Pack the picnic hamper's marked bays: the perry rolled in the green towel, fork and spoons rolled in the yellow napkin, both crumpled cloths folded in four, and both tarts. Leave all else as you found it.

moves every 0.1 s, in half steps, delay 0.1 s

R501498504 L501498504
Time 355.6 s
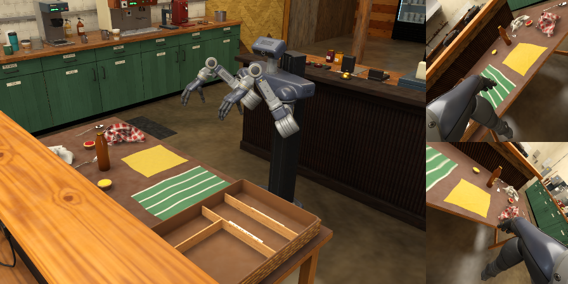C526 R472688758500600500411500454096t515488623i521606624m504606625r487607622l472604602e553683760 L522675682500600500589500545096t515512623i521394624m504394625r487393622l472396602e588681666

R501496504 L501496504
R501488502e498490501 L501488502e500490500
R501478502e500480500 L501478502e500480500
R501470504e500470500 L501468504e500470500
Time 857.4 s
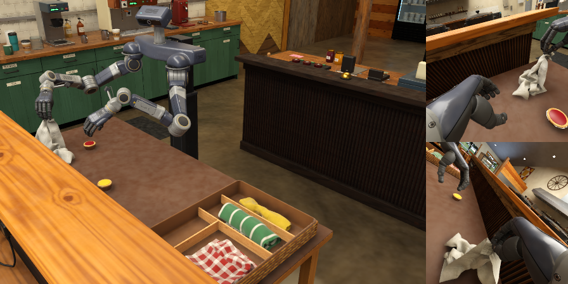C526 R291686698506592462521461410000t515544622i522554625m504554625r487549622l472551609e311679804 L356692673463588529572508569046t515484625i521422626m504423626r487422622l473420610e459690684

R506424494473500494500 L532494509518496519500
R507424496473500494500 L533494511520496517500
R508424500473502494500 L531494512520496517500
R509424502471502494500e501504502 L530494510518496519500e523532541
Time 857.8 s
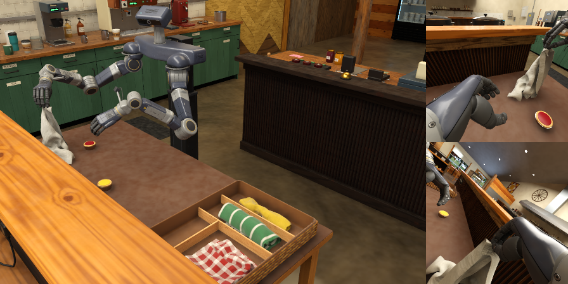C526 R292669696510582444518443420000t515545622i522554625m504554625r487549622l472551609e311679804 L362691675450577539568507573046t515484625i521422626m504423626r487422622l473420610e466699692

R509424503471502494500 L533496511518496519500
R509424503471502494500 L533496511518496518500
R509424503470502492500 L531494512518496518500
R509426503470502492500 L530496510520496519500
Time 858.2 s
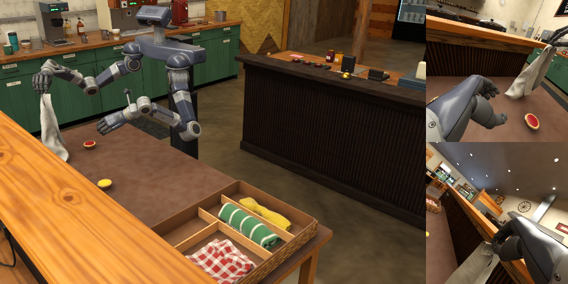C526 R294651695513567427514426434000t515545622i522554625m504554625r487549622l472551609e312681804 L369689677438563547565507576046t515484625i521422626m504423626r487422622l473420610e471707703

R509426503471502494500 L530496510518496519500
R509426502473504494500e503500489 L531494512518496518500
R511430503474504495500 L531496514518496518500
R512436505474502497500 L531496512518496519500
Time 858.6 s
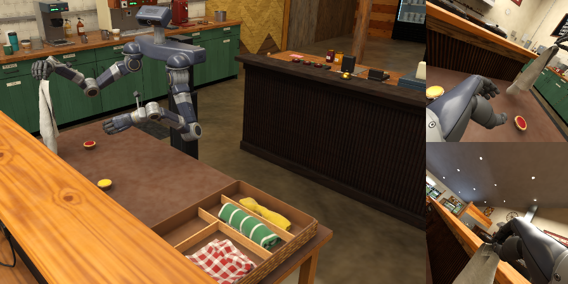C526 R296634695514550414508413451000t515545622i522554625m504554625r487549622l472551609e313682801 L375687679428546553561505579046t515484625i521422626m504423626r487422622l473420610e471714716

R510440505476502497500 L531496512520496519500
R510440505476504497500 L531496512520496517500
R512440505475504495500 L531496512518496518500
R512444505478502496500 L529496512516496518500
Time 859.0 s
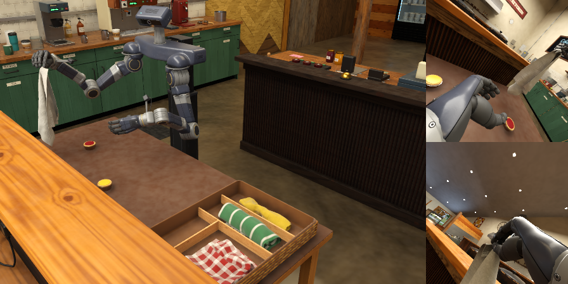C526 R298620695513532406505405468000t515545622i522554625m504554625r487549622l472551609e315683798 L381686682421526555558501582046t515484625i521422626m504423626r487422622l473420610e468719730

R507466504487502498500e503500491 L517496507510498512500
Rt503519491e500500500
R501500502498500501500 L501500502
Rr500499500
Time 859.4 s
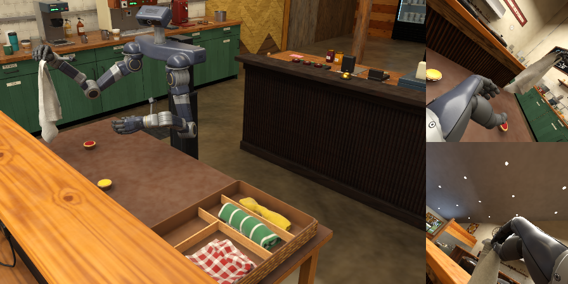C526 R298614696512524404503403476000t515547621i522552625m504555625r487549622l472551609e316684795 L384685683419517556556500583046t515484625i521422626m504423626r487422622l473420610e464721737

Ri498487494m500491496
hold
Rl500499500
R502498501
